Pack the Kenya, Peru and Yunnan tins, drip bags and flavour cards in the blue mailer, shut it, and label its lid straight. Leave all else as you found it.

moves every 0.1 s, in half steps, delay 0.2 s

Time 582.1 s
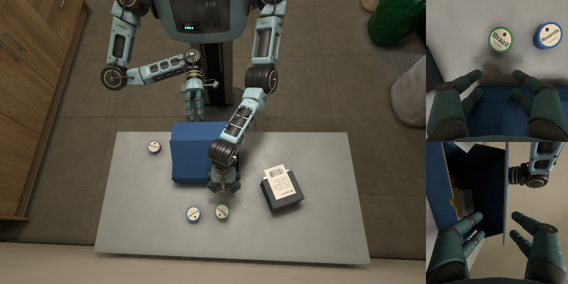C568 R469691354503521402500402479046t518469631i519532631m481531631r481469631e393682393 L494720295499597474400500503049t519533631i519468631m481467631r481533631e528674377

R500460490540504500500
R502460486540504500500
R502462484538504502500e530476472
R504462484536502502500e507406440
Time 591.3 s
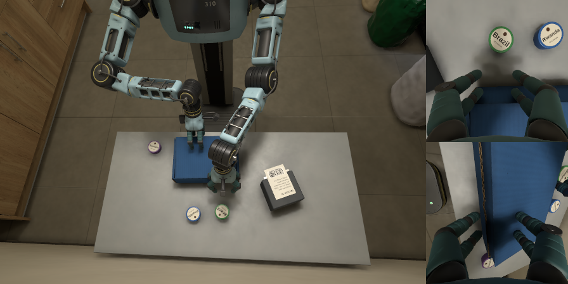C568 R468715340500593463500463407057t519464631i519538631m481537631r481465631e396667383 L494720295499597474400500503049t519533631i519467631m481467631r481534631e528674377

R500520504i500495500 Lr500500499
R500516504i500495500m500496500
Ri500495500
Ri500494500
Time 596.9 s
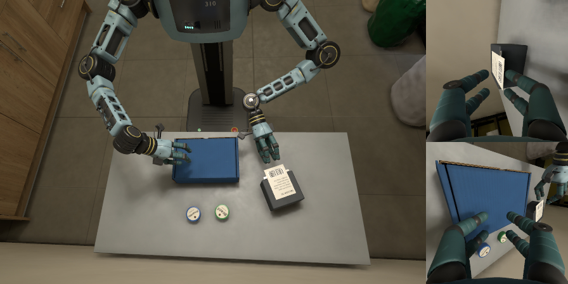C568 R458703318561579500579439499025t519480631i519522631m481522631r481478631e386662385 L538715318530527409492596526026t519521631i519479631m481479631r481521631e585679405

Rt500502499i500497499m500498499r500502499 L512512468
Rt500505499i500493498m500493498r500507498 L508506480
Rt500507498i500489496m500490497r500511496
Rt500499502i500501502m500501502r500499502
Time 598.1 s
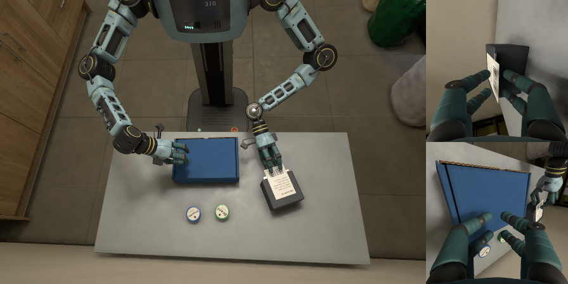C568 R458703318562579500579438499012t519486631i519514631m481514631r481486631e386662385 L540719311530527409491596526019t519517631i519482631m481483631r481517631e583680403

Lt500495500i500505500m500505500r500495500
Lt500495500i500505500m500505500r500495500
Lt500495500i500505500m500505500r500495500
Lt500495500i500505500m500505500r500495500
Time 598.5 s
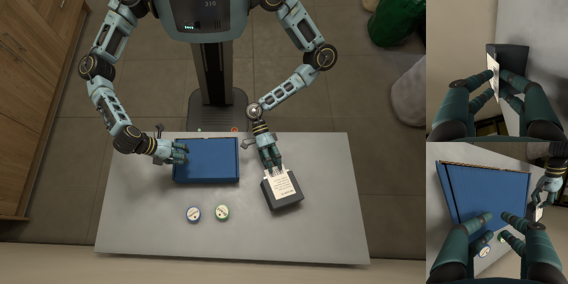C568 R458703318562579500579438499012t519486631i519514631m481515631r481486631e386662385 L540719311530527409491596526007t519511631i519487631m481488631r481511631e583680403

Lt500495500i500505500m500505500r500495500
L500492502504500502500t500497500i500502500m500501500
L498478502508500504500t500497499i500505498m500505498r500495498
L500460502514500506500t500494497i500510495m500510495r500491495
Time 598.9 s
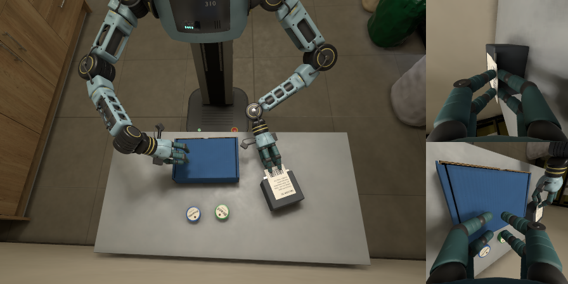C568 R458703318562579500579438499012t519486631i519514631m481515631r481486631e386662385 L540719311530527409491596526000t519506632i519491632m481492632r481507632e583680403

L500442502520500506500t500492495i500513493m500514493r500488493
L500428502526500508500e522458486
L498420502528500510500
L500414498530500510500i500511495
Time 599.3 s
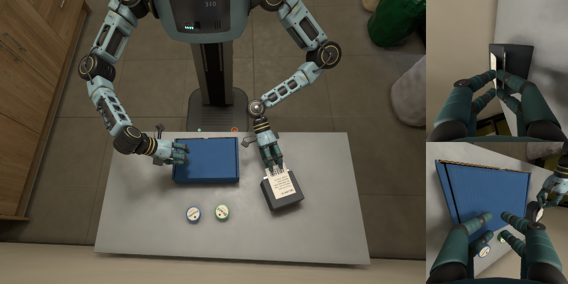C568 R458703318561579500579439499012t519486631i519514631m481515631r481486631e386662385 L540713311529536411488593534000t519505631i519493631m481493631r481506631e585677403

L500414496532502510500
L488418502530504510500t500494497r500490495
L466428512528508510500
L436446523520510506500
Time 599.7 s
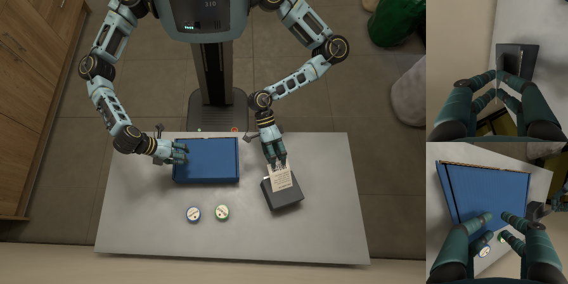C568 R458703318562579500579438499012t519486631i519514631m481515631r481486631e386662385 L540700311527552419484585550000t519505630i519493630m481493631r481505630e588670400

L410468533514514504500e466502460
L392486539508518502500e456512460
L386496543504520500500e452516461
L382498543502520500500
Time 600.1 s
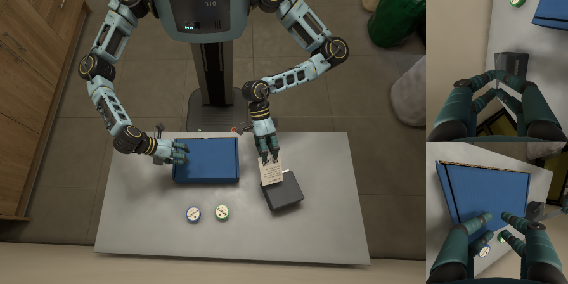C568 R458703318561579500579439499012t519486631i519514631m481515631r481486631e386662385 L530692314520562424484578560000t519505630i519493630m481493631r481505630e585667395

L383500545502520500500
L382498543502520502500
L384500543502520502500
L386500541502520502500e430514467
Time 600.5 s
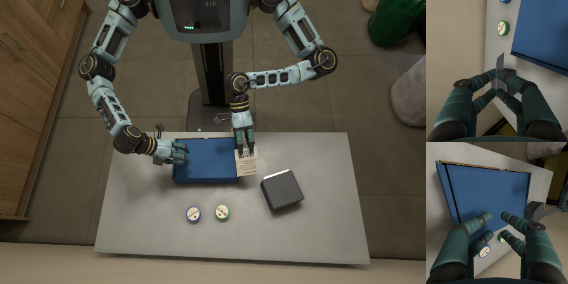C568 R458703318561579500579439499012t519486631i519514631m481515631r481486631e386662385 L511692321511563423491577563000t519505630i519493630m481493631r481505630e577671389

L392502535502518500500
L400504529502514500500
L408508519
L420510511
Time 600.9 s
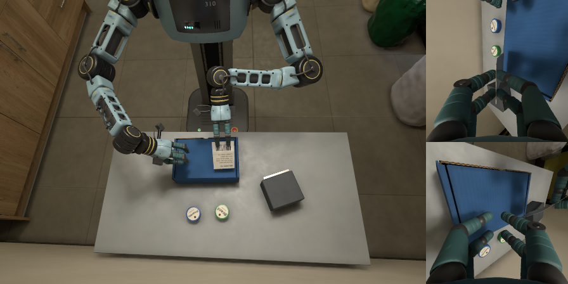C568 R458703318562579500579438499012t519486631i519514631m481515631r481486631e386662385 L492692327503564423498577564000t519505630i519493630m481493631r481505630e565674383

L430510507
L450508505
L472504502498502502500
hold
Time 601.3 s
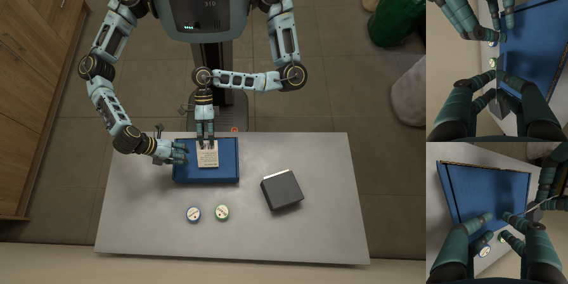C568 R458703318562579500579438499012t519486631i519514631m481515631r481486631e386662385 L478694329502565424499576565000t519505630i519493630m481493631r481505630e553676380

L498500502
hold
hold
L502512504
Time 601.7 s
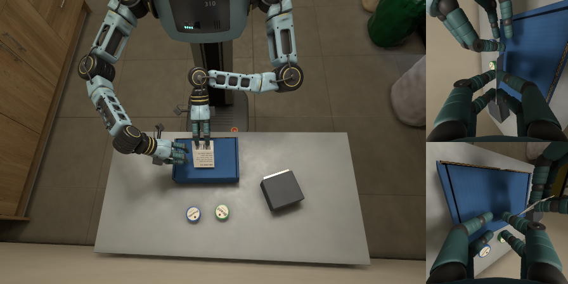C568 R458703318562579500579438499012t519486631i519514631m481515631r481486631e386662385 L476694329500564423499577564000t519505630i519493630m481493631r481505630e550676379

L502528504
L502540506e506508506
L502546508
L502548512502500500500
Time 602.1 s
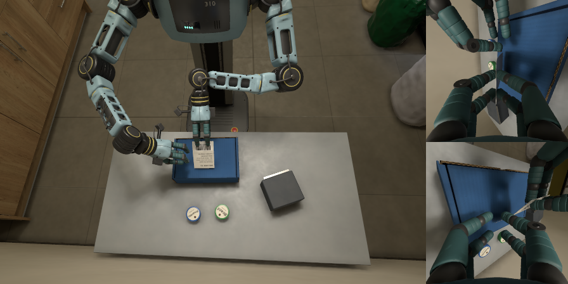C568 R458703318562579500579438499012t519486631i519514631m481515631r481486631e386662385 L476697329500564423499577564000t519505630i519493630m481493631r481505630e550677380

L502548514504500500500
L500548516508500500500
L500546516510500500500
L500544514512500500500
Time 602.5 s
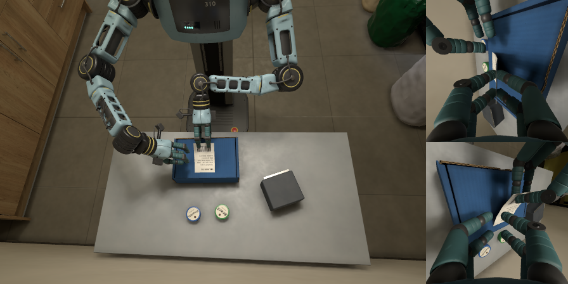C568 R458703318562579500579438499012t519486631i519514631m481515631r481486631e386662385 L476705331501565424499576565000t519505630i519493630m481493631r481505630e551679381

L502540512512500500500t500495498i500512494m500513493
L502526508
hold
L502504504502500500500
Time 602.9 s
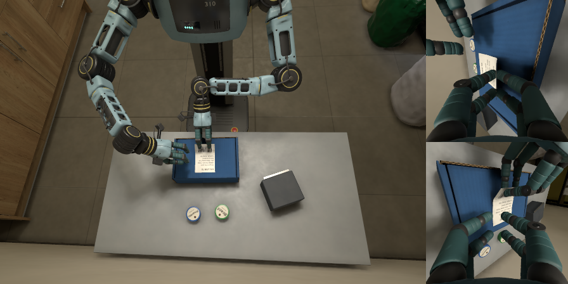C568 R458703318562579500579438499012t519486631i519514631m481515631r481486631e386662385 L476713333501570428499572570000t519505630i519493630m481493631r481505630e551682383

hold
hold
hold
hold
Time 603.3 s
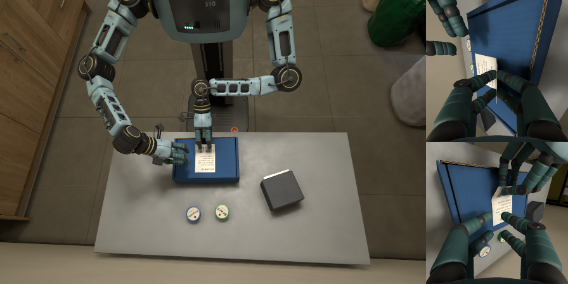C568 R458703318562579500579438499012t519486631i519514631m481515631r481486631e386662385 L476714333501571429499571571000t519505630i519493630m481494631r481505630e551682384

hold
hold
L504498502
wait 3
R518504502
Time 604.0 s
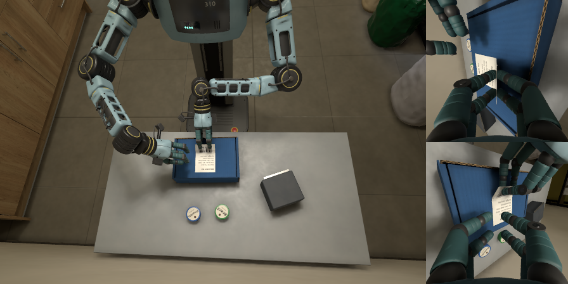C568 R457703318562579500579438499012t519486631i519514631m481515631r481486631e386662385 L476714333501571429499571571000t519505630i519493630m481494630r481505630e551682384

R536512500
R558520497500498500500e540502480
R570524495
R576526495
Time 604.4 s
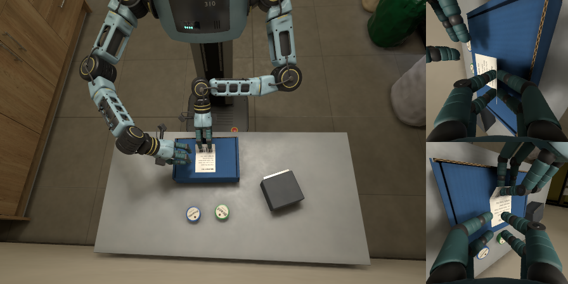C568 R461704318562579500579438499012t519486631i519514631m481515631r481486631e388662385 L476714333501571429499571571000t519505630i519493630m481494630r481505630e551682384

R574526497
R558526499498500500500
R540526500
R524526502
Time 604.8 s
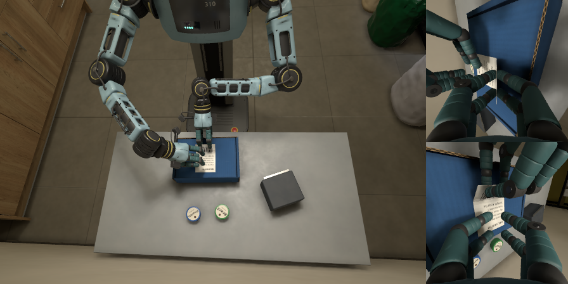C568 R472709317562579501579438500012t519486631i519514631m481515631r481486631e396663381 L476714333501571429499571571000t519505630i519493630m481494630r481505630e551682384

R514524502
R508522502
R504518502
R502512502
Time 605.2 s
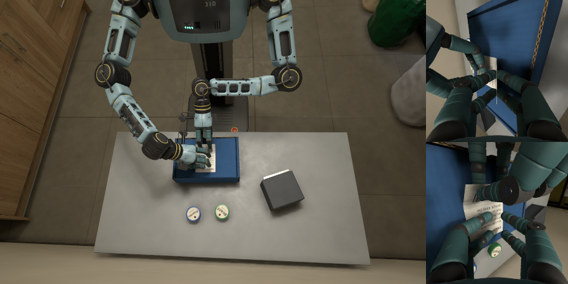C568 R477713317562579501579438500012t519486631i519514631m481515631r481486631e400665380 L476714333501571429499571571000t519505630i519493630m481494630r481505630e551682384

hold
Rr500496501
Rt500496501r500495502
Rr500494502 L500498502
Rt500495501r500493502
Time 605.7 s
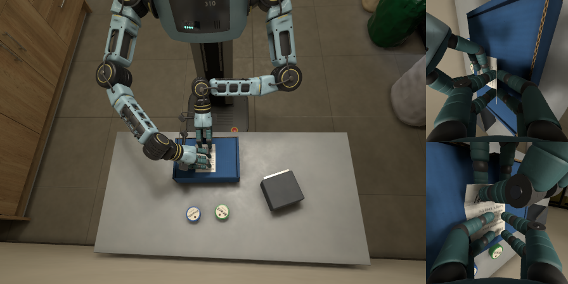C568 R477715317562579500579438500010t519488630i519514631m481515631r481489630e401666380 L476714333501571429500571571000t519505630i519493630m481494630r481505630e551682384

Rt500495502r500493503 Lt500497499i500506497m500507497r500495498
Rt500494502r500492503 Lt501500500i500499500m500499500r500499500
Rr500492503 Lt500502500i500498500m500498500r500502500
Rt499494502r500491503 Lt500504500i500496500m500496500r500504500
L500498502t500511500i500491500m500491500r500511500
Rt499494502r500490503 Lt500512500r500512500
Lt500510500r500511500
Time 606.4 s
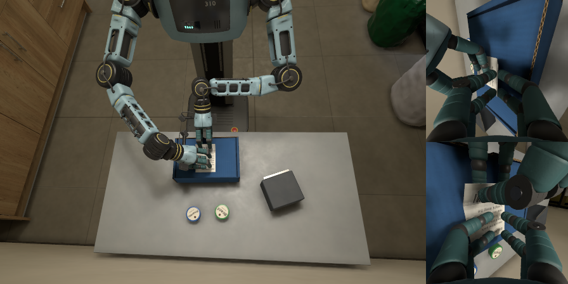C568 R477714317562579500579438500011t519487630i519514631m481515631r481488630e401666380 L476714333501571429499571571000t519508631i519491630m481491631r481508631e551682384

Rt500493502r500489503 Lt500506500r500507500
Lt500504500r500505500
Rr500489504 Lt500499499i500503499m500504499r500497499
Rt500493503r500489504 Lt500494498i500508497m500509497r500490497
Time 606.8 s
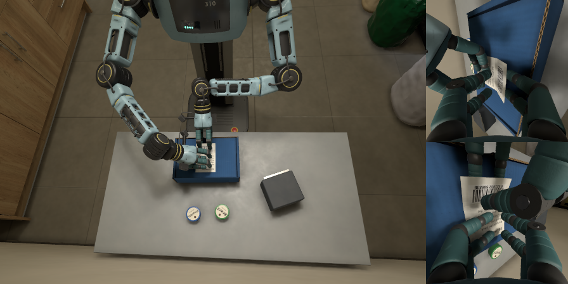C568 R477714317562579500579438500011t518487631i519514631m481515631r481488630e401666380 L476714333501571429499571571020t519520631i519483631m481483631r481520631e551682384

Rr500488504 Lt500491497i500512495m500513495r500485495
L500496504t500492498i500510496r500488496
Li500506498m500506498r500493498
Rr500487503 Lt500499501i500500501m500500501r500499500
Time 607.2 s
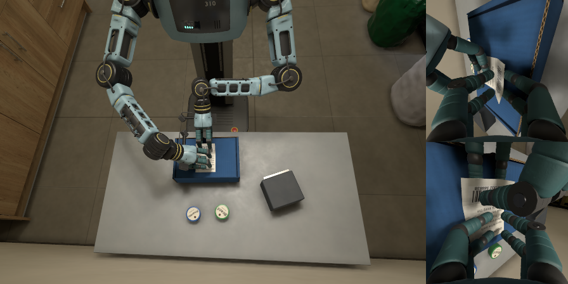C568 R477714317562579500579438500012t518486631i519514631m481515631r481487631e401666380 L476714333501571429499571571009t519515629i519490628m481491628r481513629e551682384

Lt500501502i500497503m500498502r500501501
Rt501493501 L500496504i500496503m500497502
Lt500501501
Rr500487503 Lm500498501
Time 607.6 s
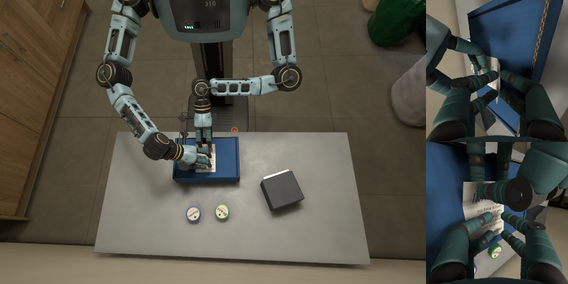C568 R477714317562579500579438500012t518486631i519514631m481515631r481487631e401666380 L476713333501571429499571571002t519512629i519494627m481494628r481510629e551682384

Rt500493502r500486504 Li500498501m500498501
L500496502r500500501
L500492506t500501500m500499501r500501501
L500490508i500499501m500499501
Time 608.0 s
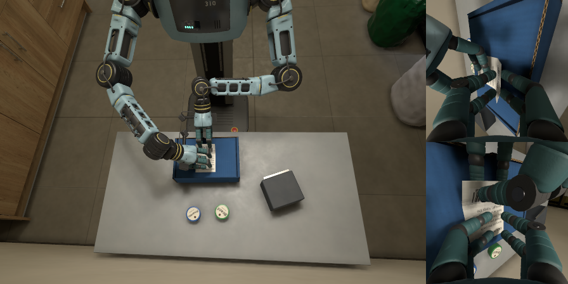C568 R477714317562579500579438500013t519485631i519514631m481515631r481487631e401666380 L476713333501571429499571571006t519513630i519491629m481492629r481511630e551682384

L500490512
L500488514
Rr500485503 L500488514
L500486516
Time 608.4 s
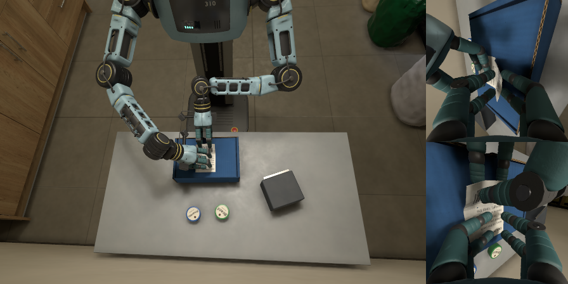C568 R477714317562578500578438500013t519485631i519514631m481515631r481486631e401666380 L476712334501571429499571571008t519514631i519489630m481490630r481514632e551682384

L500486516
R500510502t500494502 L500488514
L500494508t500504500i500493500m500492500r500504499
Rr500485504
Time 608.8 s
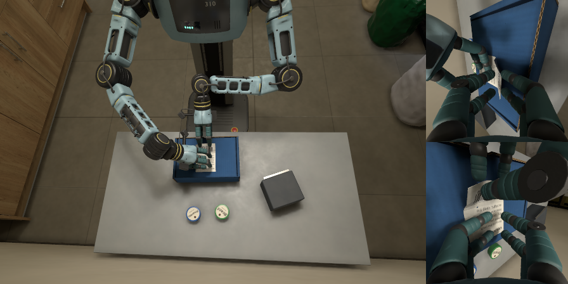C568 R477714317562578500578438500013t519485631i519514631m481515631r481486631e401666380 L476711335500571429499571571008t519514631i519489631m481490631r481514632e551682384

L500500500r500504500
hold
hold
hold
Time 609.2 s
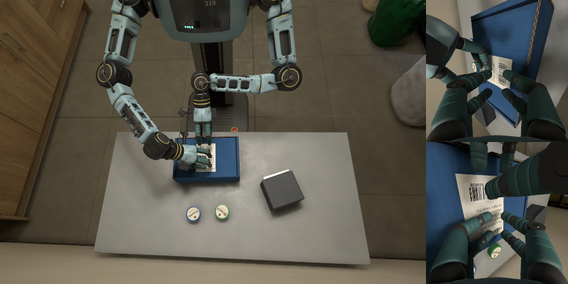C568 R477714317562578500578438500013t519485631i519514631m481515631r481486631e401666380 L476710336501571429499571571018t519517631i519483631m481483631r481517631e551682384

Rr500484503
Rt500495502 L500500498
L500502498
Rr500484504 Le502494496
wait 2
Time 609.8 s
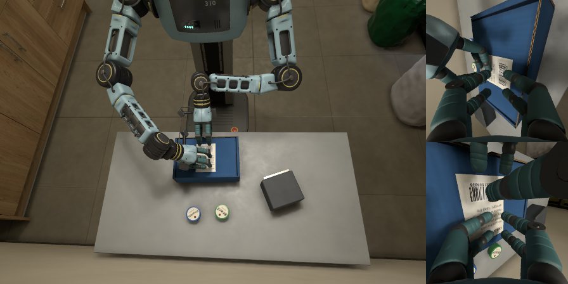C568 R477714317562579500579438501013t519485631i519514631m481515631r481486631e401666380 L476710336501571429499571571019t519518631i519482631m481482631r481517631e551682384

Rr500483504
hold
R498510502 L502498500
R488510502 L510490510
R476510504 L522480522500502500500
R470508514 L544472534500506500500
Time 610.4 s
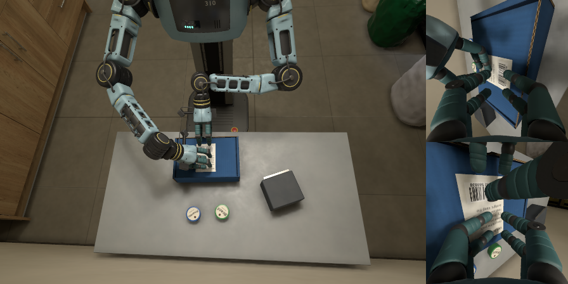C568 R477714317562579500579438501013t519485631i519514631m481515631r481486631e401666380 L476710336501571429499571571019t519518631i519482631m481482631r481517631e551681383

R470508526t499495501 L566468539502512500500
R478508540r500482503 L592474527504522498500
R489508546t500495501r500482503 L610482511506532498500e647452552
R503508548 L622488499506538498500e659432570
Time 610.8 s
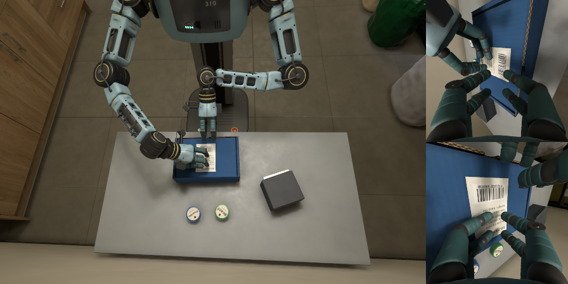C568 R474714318562578500578438501013t518485631i519514631m481515631r481486631e397666382 L482706340498571429501571571019t519518631i519482631m481482631r481517631e558680385

R514510542 L626490493506542498500e657416588
R528510530 L622490493506542498500e639406598
R538510520t501497501r500485503 L616492493506540498500
R546512509t501498501 L596492493504532500500
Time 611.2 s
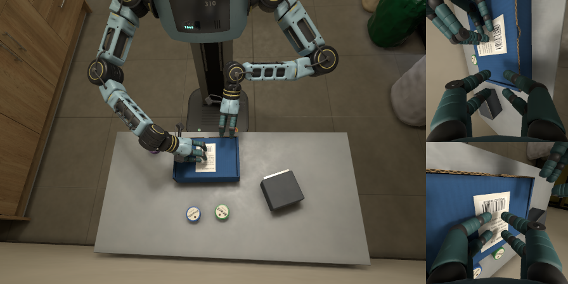C568 R473714324562579499579438501014t518484632i519514631m481515631r481484631e392667385 L500704341485573433516568571019t519518631i519482631m481482631r481517631e582671395

R548512501r500487503 L574492493504524500500
R540512488t500499500 L544496496
R528510474t500499500r500488503 L522498496
R516510462
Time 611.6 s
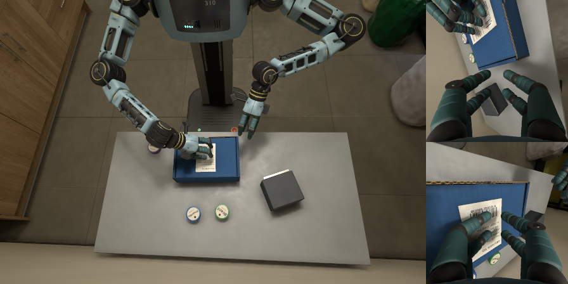C568 R479714326562579499579438501015t519483632i519514631m481515631r481483631e395667384 L517703340473575440531566568019t519518631i519482631m481482631r481517631e598657410

R506506456t499500500r500488504 L502500498500500500500
R498488460e532480482
R490468468
R486450482t500501500 L498500502
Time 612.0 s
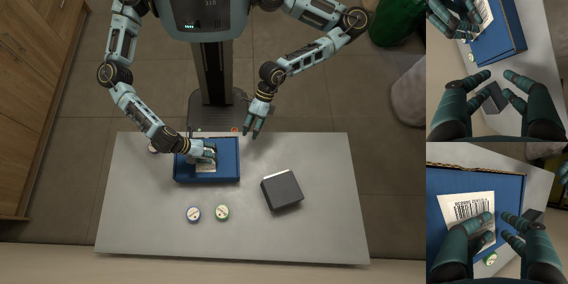C568 R483714321562579500579438500014t519484631i519514631m481515631r481485631e402667381 L520702340472575441533566568019t519518631i519482631m481482631r481517631e600655412

R482444492500500500500r500493501
R488456500r500507498
R492476504r500511497
Rr500510497
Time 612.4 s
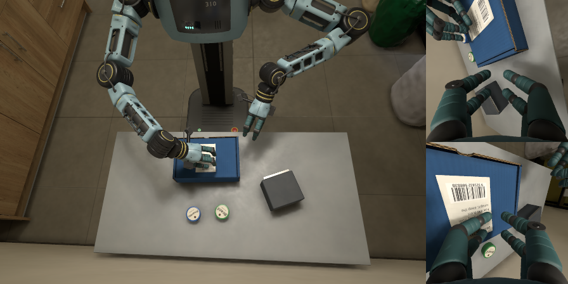C568 R481708316562579500579438500013t518485631i519514631m481515631r481473635e402663379 L520703339471575441532566568019t519518631i519482631m481482631r481517631e600655412

Rr500506498
hold
hold
hold
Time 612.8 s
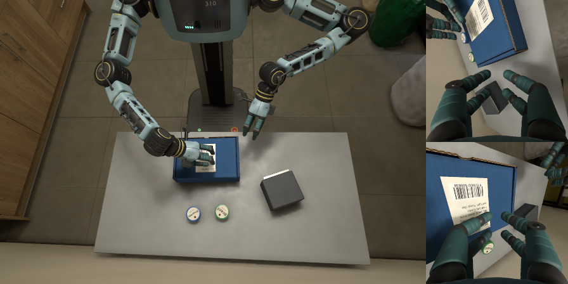C568 R481705317562579501579438500013t518485631i519514631m481515631r481484632e402662379 L520703340472575441532566568019t519518631i519482631m481482631r481517631e600655412

hold
R498498502 L496500504
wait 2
L498498504
hold
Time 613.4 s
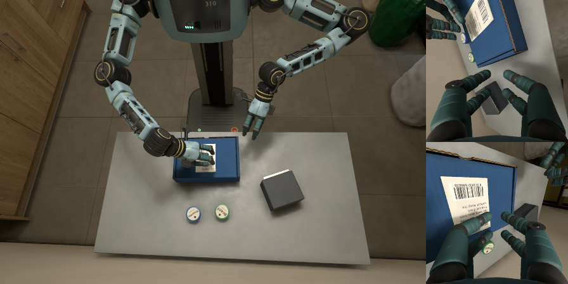C568 R480705317562579501579438500013t518485631i519514631m481515631r481485631e402662379 L519703340472575441533566568019t519518631i519482631m481482631r481517631e600655412

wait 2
R480494510500506498500t500489500i500512500m500512500r500489500 L512494500t500513500i500487500m500487500r500513500
R458488520500514498500t500477500i500524500m500524500r500477500 L526486496t500525500i500475500m500475500r500525500
R426478535498526496500t500475500i500526500m500526500r500474500 L540480494t500522500i500477500r500523500
R405470549498534494500i500519500 L544476494t500513500
R389464555498540492500t500492499e367494579 L546478491m500494500
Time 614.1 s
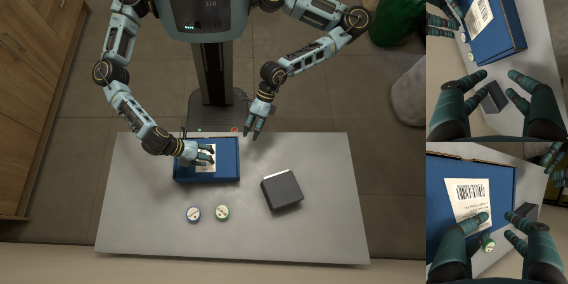C568 R478704317562578499578438498034t518474632i519524631m481525631r481475632e398662380 L521702340472575441532566568042t519530631i519472631m481471631r481528631e601654414

R381462559498542490500e369482593 L542480492
R379462559498542490500 L530486494
R381462559498542490500
R383462559498542492500
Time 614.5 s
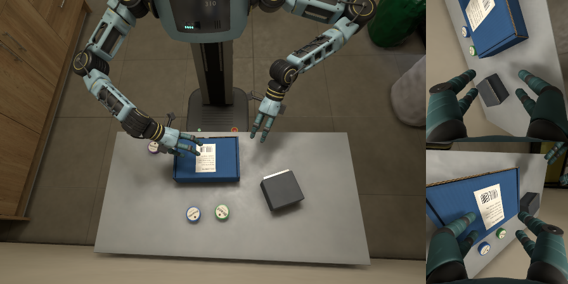C568 R462699325563576484574435483069t518457631i519542631m481542631r481458631e377662392 L528698338471575441533566568069t519543631i519457631m481458631r481542631e603649419

R387464557500542492500 L500498502
R405470547500534492500
R428476537500526494500
R456486522
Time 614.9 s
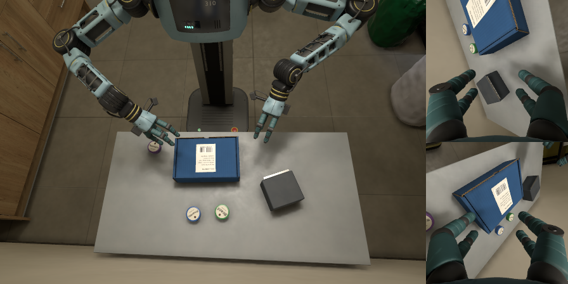C568 R442693334561572467564431467070t518457631i519543631m481542631r481457631e360656411 L530698338471575441533566568069t519543631i519457631m481457631r481543631e604648420

hold
R494498504500502500500
hold
hold
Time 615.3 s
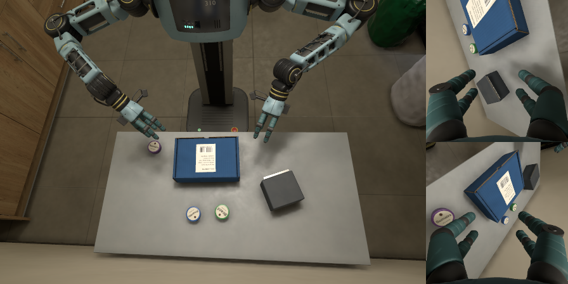C568 R433690338558571460558429460070t518457631i519543631m481542631r481457631e355651421 L530697338472575441533566568069t519543631i519457631m481457631r481543631e604648420

hold
hold
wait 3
L502498502
hold
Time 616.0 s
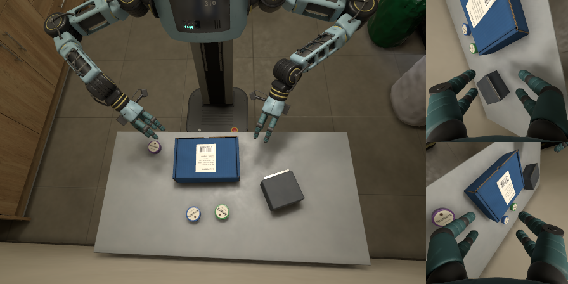C568 R433690338558571460558429460070t518457631i519543631m481542631r481457631e355651422 L530698338472575441533566568069t519543631i519457631m481457631r481543631e604648420

hold
hold
hold
hold
hold
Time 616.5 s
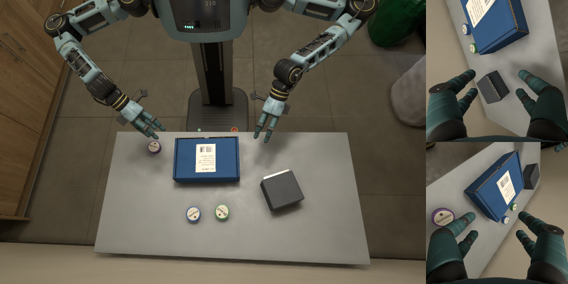C568 R433690338558571460558429460070t518457631i519543631m481542631r481457631e355651421 L531697338472575441533566568069t519543631i519457631m481457631r481543631e604648420

hold
hold
hold
hold
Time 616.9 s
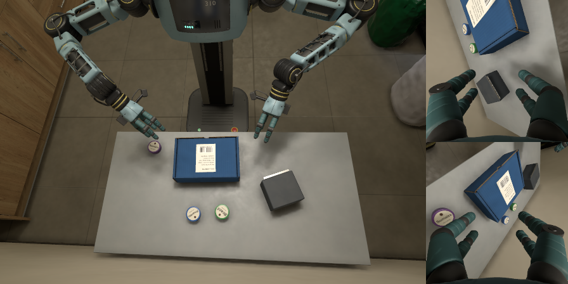C568 R433690338558571460558429460070t518457631i519543631m481542631r481457631e355651421 L531697338472575441533566568069t519543631i519457631m481457631r481543631e604648420

done
